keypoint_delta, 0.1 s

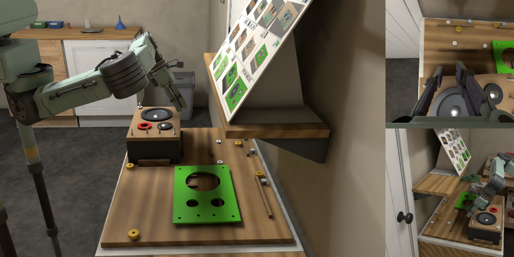R -42 431 1098, 50 86 -11, -2 -11 -99, 28. Base. Camera 590, 0 44 90, 100 0 0

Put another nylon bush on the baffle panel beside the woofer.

R544521486504498500504498500 B500500500
